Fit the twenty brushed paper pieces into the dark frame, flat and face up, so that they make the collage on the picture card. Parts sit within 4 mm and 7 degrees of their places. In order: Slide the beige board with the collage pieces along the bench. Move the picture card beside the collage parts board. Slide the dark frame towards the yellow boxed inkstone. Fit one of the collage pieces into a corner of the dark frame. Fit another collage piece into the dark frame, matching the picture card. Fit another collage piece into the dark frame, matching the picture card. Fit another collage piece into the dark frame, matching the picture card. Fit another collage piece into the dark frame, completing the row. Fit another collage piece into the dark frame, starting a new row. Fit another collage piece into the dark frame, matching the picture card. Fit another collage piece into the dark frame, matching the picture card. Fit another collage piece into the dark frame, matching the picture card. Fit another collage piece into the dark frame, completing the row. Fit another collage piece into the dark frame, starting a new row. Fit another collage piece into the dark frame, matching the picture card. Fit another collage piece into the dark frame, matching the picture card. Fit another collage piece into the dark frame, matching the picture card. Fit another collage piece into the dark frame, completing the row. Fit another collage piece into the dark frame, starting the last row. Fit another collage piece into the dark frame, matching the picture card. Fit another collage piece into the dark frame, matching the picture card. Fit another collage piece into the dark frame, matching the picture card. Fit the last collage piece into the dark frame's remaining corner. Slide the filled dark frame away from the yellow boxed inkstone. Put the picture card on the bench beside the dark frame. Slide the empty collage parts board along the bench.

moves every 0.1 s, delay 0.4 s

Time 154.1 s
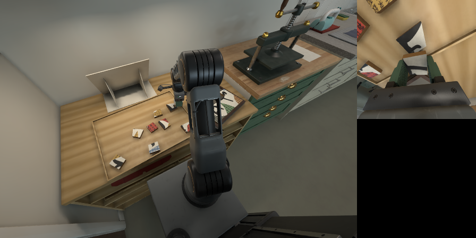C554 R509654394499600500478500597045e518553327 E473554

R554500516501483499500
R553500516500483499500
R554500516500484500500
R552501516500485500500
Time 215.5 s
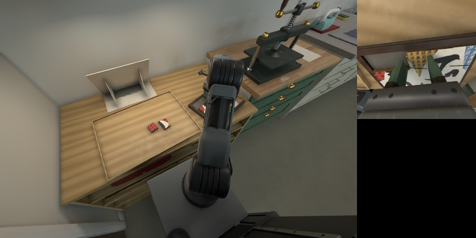C554 R546655410500600500568500573055e535564337 E473554

R459500468500503500500
R459499468500503500500
R458500469499503500500
R458500469499504500500
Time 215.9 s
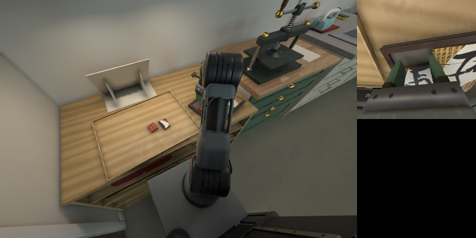C554 R532654399500600500572500570055e527555329 E473554

R459500468499504501500
R459500468500503501500
R459500469500503500500
R458500469500503500500
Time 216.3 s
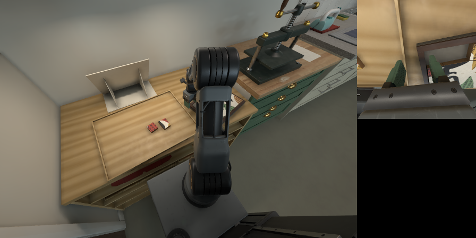C554 R512654383501600500576499565055e520548321 E473554

R459500469500503501500
R461502471499503501500
R465504474499503500500
R474508481
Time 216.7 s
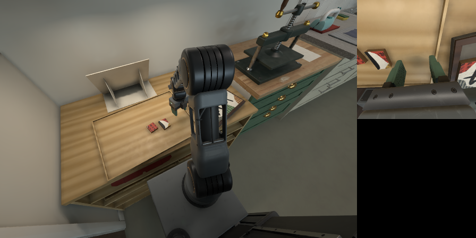C554 R496654371501600501578499562055e513544313 E473554

R484510488500501501500
R493507495
hold
hold
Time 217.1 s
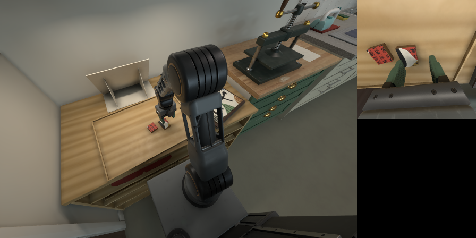C554 R481656360501600500581499559055e508543309 E473554

hold
hold
R500508500
R500515500
R500515501
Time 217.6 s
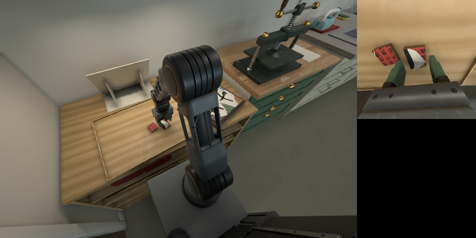C554 R480657359500600500581500559055e507544309 E473554

R500510500
R500505500
hold
hold
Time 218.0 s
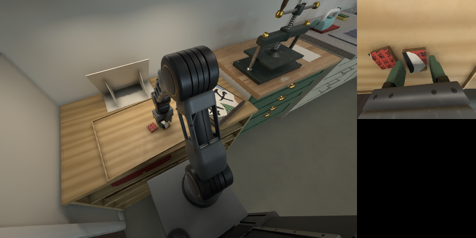C554 R480663359500600500581500559055e505546312 E473554

R500500500500500500489
hold
hold
hold
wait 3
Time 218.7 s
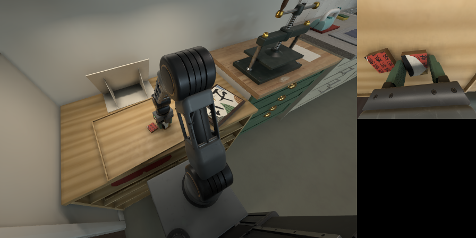C554 R480664359500600500581500559055e505546313 E473554

R500500500500500500497
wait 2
R500492500
R501484501
R506479504500495500500
R513479510500489500500
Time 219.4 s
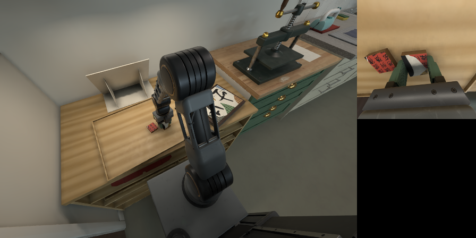C554 R480663359500600500581500559046e505546313 E473554

R525486519500479500500
R536493527500470500500
R542498531500465499500
R542500532500464499500
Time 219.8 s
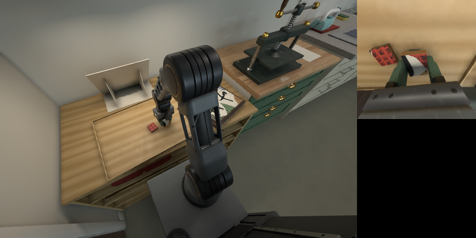C554 R484655362500600500573500568046e508543309 E473554

R541501531500464500500
R541500531500465500500
R542500531501465499500
R542500532501464499500
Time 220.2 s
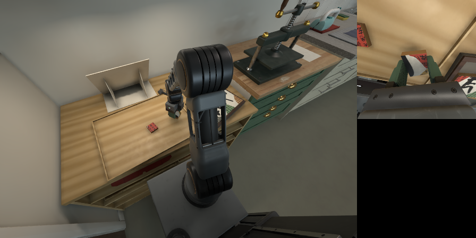C554 R499654374500600500537500593046e514545314 E473554

R542500531500464500500
R542501531500465500500
R539502530501467499500
R535503527501470499500
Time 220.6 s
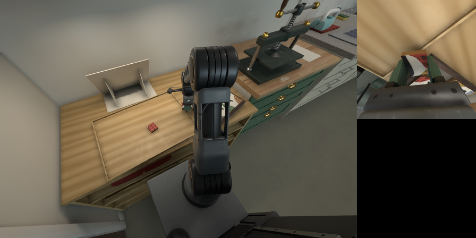C554 R519654389500600500478500598046e521549322 E473554

R526505519500477500500
R517508513500485500500
R508505506501493499500
R502502502
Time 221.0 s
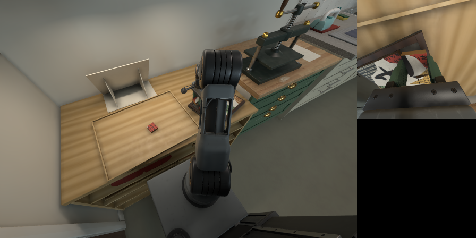C554 R534654400500600500440500580046e528556330 E473554

hold
R499500500500500500500
hold
hold
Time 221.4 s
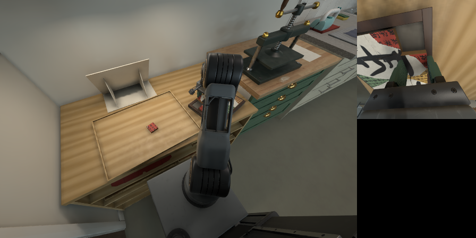C554 R538657403500600500429500571046e530559333 E473554

R500503500
R500505500500501500500
R501506500
R502505500
R502503500
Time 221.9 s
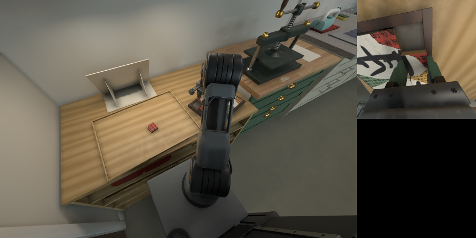C554 R538657403500600500429500571046e530559333 E473554

R502501501
R502502501
R501503501
hold
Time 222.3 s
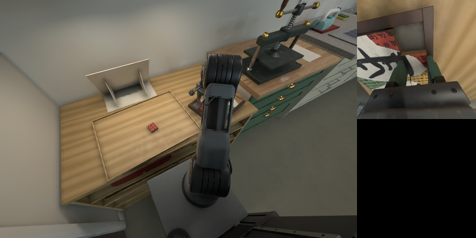C554 R539659403500600500430500571046e531560334 E473554

hold
hold
R500500500500500500505
hold
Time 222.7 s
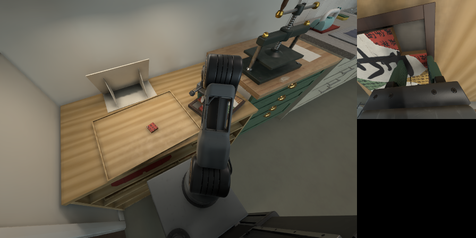C554 R539660403500600500430500571046e531561335 E473554

hold
hold
hold
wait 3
R500492500
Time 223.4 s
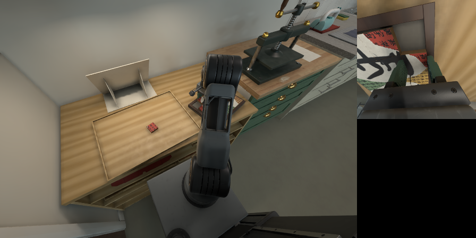C554 R539660403500600500430500571051e531561335 E473554

R498484499500500500505
R487484492
R475490483
R464496476
R458499472500501500500
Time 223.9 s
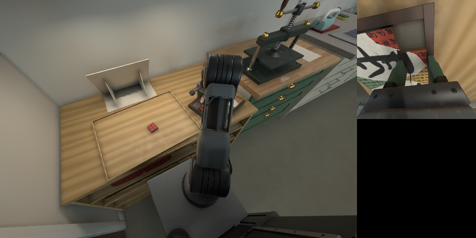C554 R539657403500600500430500571051e531559333 E473554

R455500471
R455500470
R455500470499501501500
R455500470
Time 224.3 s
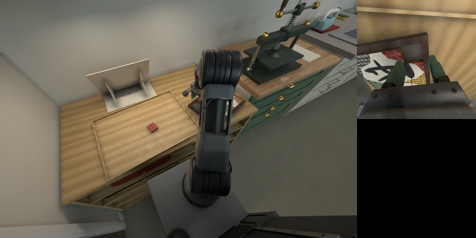C554 R522654392501600500430500572056e524552326 E473554

R455500471500501500500
R455500471500501500500
R455500470
R455500470
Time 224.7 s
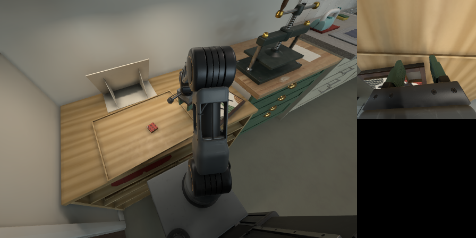C554 R506654381500600500431500572056e517547319 E473554

R454500470500501501500
R454500471
R458501472
R461503475
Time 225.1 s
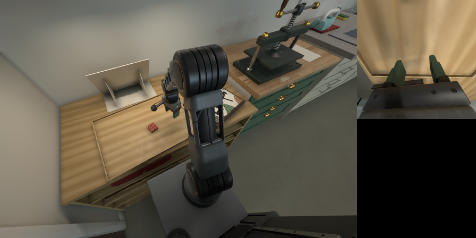C554 R486654368501600500432500573056e509544312 E473554

R471508482499501500500
R482511489
R492508496
hold
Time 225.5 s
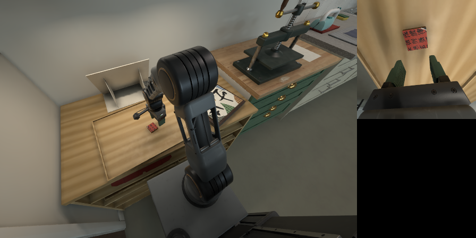C554 R466655355500600500432500574056e503544307 E473554

hold
hold
hold
R500507500
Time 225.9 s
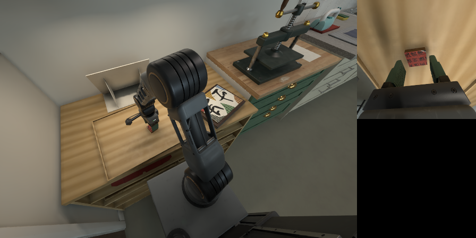C554 R463658353501600500433501574056e499545308 E473554

R500514500
R499515500
R500511500
R500505500
hold
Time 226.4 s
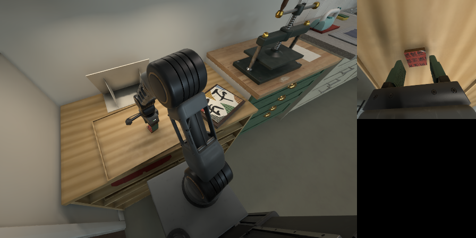C554 R463660353500600500433500574056e498546309 E473554

R500500500
R500500500500500500489
hold
hold
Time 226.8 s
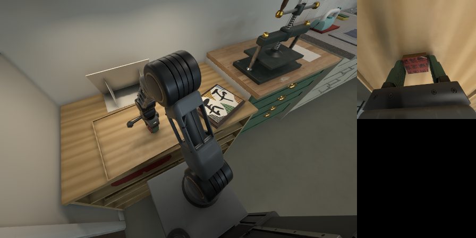C554 R463664353500600500433500574056e497548311 E473554

hold
hold
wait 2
R500500500500500500497
hold
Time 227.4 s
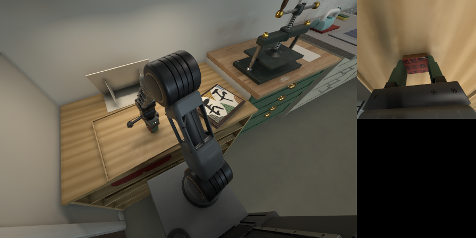C554 R463664353500600500433500574048e497548311 E473554

hold
R500492500
R501484500500501500500
R506479503500507500500
R513479508500516500500
R521486514500528500500
R528494517500538500500
R531498519500542500500
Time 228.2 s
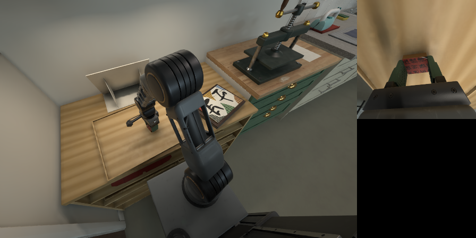C554 R464659353500600500434500575048e500545308 E473554

R532499520500543500500
R531500520500543500500
R531500520500543500500
R531500519500543499500
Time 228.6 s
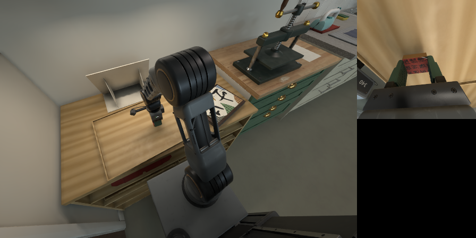C554 R475654360500600500483500598048e506544308 E473554

R532500519500543499500
R532500520500543500500
R531500520500543500500
R531500519500542499500
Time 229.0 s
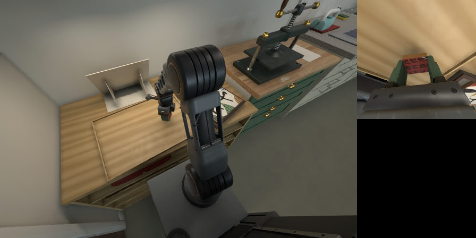C554 R487654368499600500538501593048e511544312 E473554

R531500519500542499500
R532500519500543500500
R531500520500543500500
R531500520500543500500
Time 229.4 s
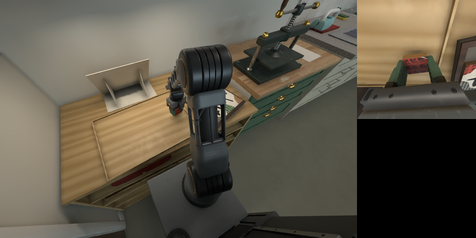C554 R500654376499600500586501551048e515546316 E473554

R531500519500542499500
R530501518500540499500
R527503517500537500500
R521506513501529500500
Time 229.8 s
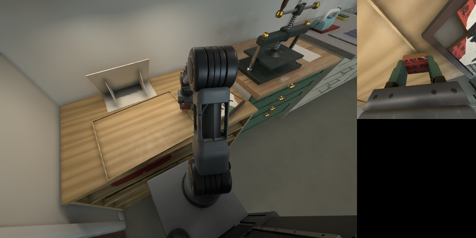C554 R516654386499600499598501481048e521549321 E473554

R514507509501519499500
R507504504500509499500
R502501502500503500500
hold
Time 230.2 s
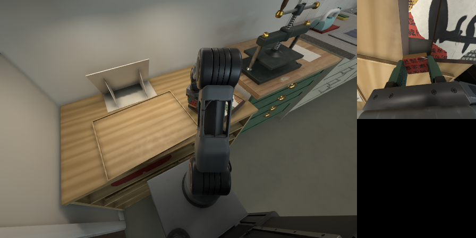C554 R526655392499600500577500437048e525552326 E473554

hold
hold
R500504500
R501507500
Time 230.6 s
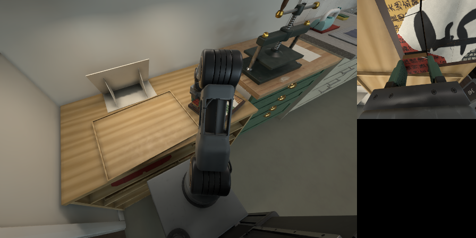C554 R529656394500600500569500427048e526553328 E473554

R502506500500501500500
R503503500
R502503500
R500504500
hold
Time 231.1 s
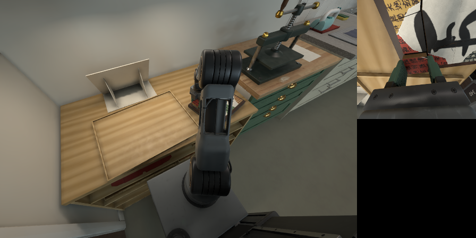C554 R529659394500600500569500427048e526554328 E473554

hold
hold
R500500500500500500505
hold
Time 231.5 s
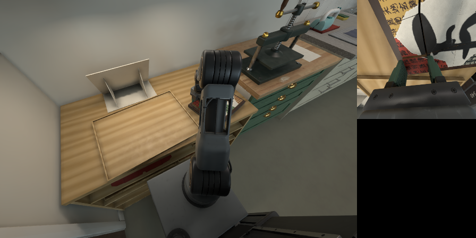C554 R530660394500600500568500427048e527555329 E473554

hold
hold
hold
hold
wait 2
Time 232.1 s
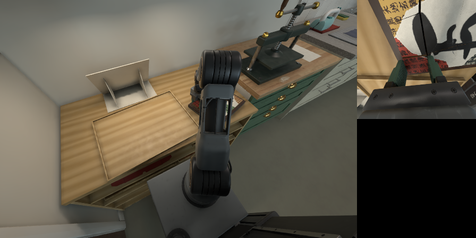C554 R530660394500600500568500427053e527555329 E473554

R500492500
R502484499500498500537
R514484492500487500500
R528491484500475500500
R540496478500467500500
R545499475500461500500
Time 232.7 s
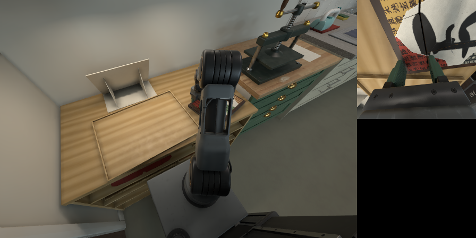C554 R531655393500600500571500429053e527553327 E473554

R547501473500458500500
R548501473500458499500
R548501473500458499500
R547500474500459499500
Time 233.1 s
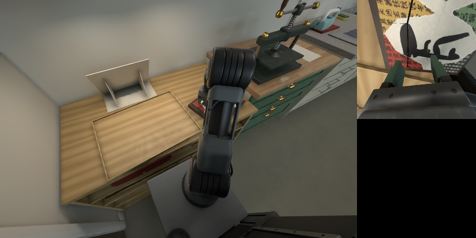C554 R545654385500600500594500466070e533549321 E473554

R546500475500460499500
R542500476499463499500
R533501481499471499500
R523501487500479499500
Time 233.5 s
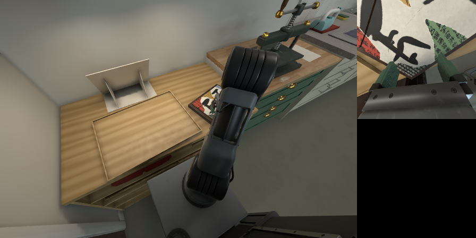C554 R568654372500600501594500534090e541547316 E473554

R512500494500489500500
hold
hold
hold
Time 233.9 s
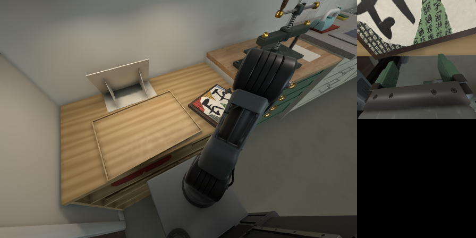C554 R580655365500600500575500566090e547547312 E473554

hold
R500511500
R500521501
R499526502
R498524503
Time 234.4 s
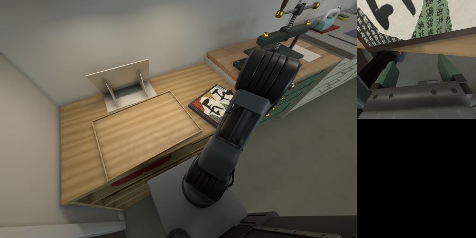C554 R581654365500600500573500568090e547547312 E473554

R496516506
R495507509
R494501512
R493500514
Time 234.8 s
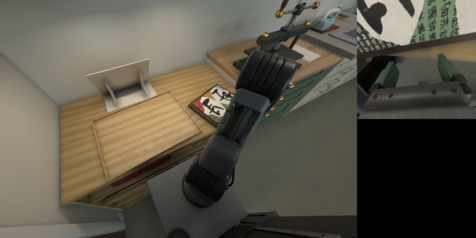C554 R581663366500600500573500568090e550552318 E473554

R489500520
R485501526
R483500531
R482500532
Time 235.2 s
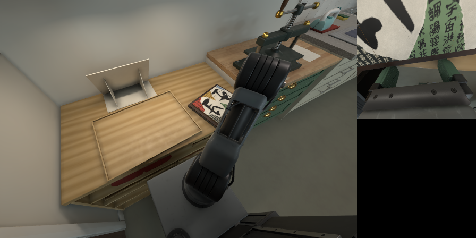C554 R579666370500600500573500568090e549554321 E473554

R482500532
R482500532
R482500532
R482500532
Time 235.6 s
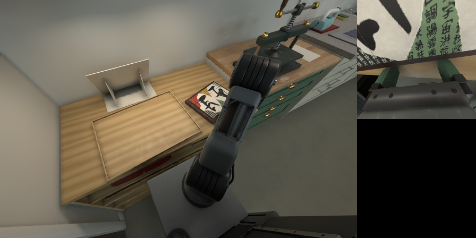C554 R572666382500600499573500568090e547557327 E473554

R482500532
R482500532
R482500532
R482500532
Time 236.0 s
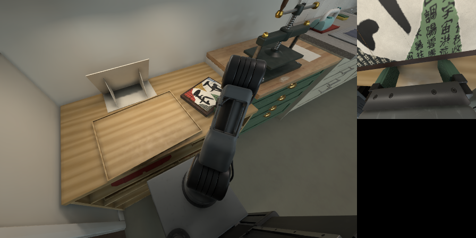C554 R566666393500600499573501568090e543562333 E473554

R482500533
R483500532
R485500527
R488499521
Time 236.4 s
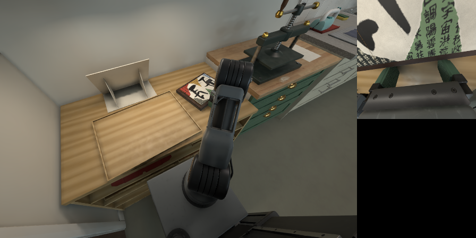C554 R558666407500600499573501568090e540569340 E473554

R495499507
R503496495
R506486491
R504477493
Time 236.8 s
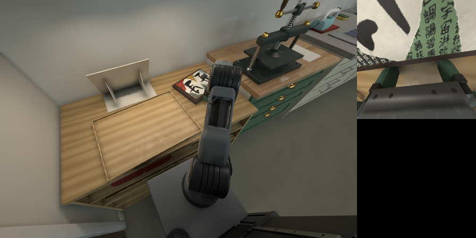C554 R552667418500600499573501568090e537576345 E473554

R502477496
R501483498
R501491499
R500497500
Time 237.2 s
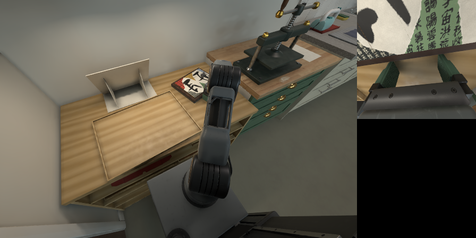C554 R553663416500600500573500568090e538572342 E473554

hold
hold
R489493499501497499460
R477485498502493499500
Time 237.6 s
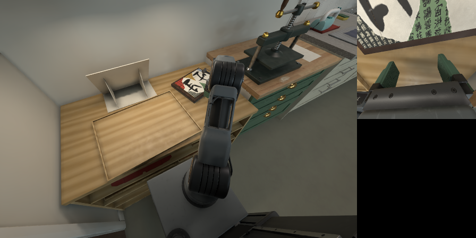C554 R553656415500600500573500568090e538569340 E473554

R466477498503491499500
R460475498503489499500
R457473497503488499500
R456472497504488499500
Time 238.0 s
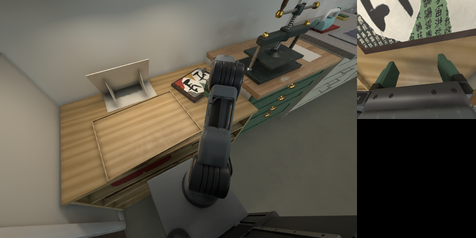C554 R550654415501600501571499570090e535566339 E473554

R457472497504489499500
R457472498504489499500
R457472498503488500500
R457472497503488500500
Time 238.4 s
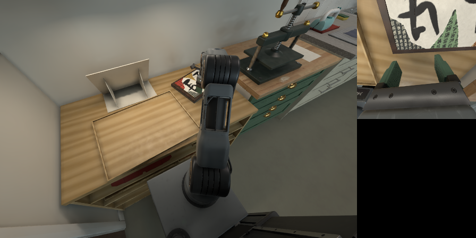C554 R531642414502600507557493582063e526558332 E473554

R456472497504489500500
R456472498504489500500
R456473498504489501500
R456472498504488501500
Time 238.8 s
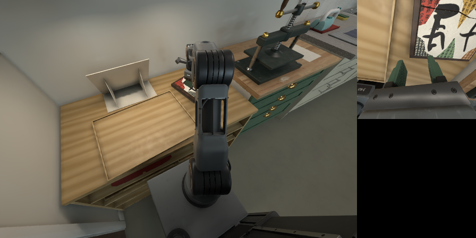C554 R512630413501599513541488590050e519552326 E473554

R455473497504487501500
R454475497505487501500
R453478497505487502500
R452480497506486502500
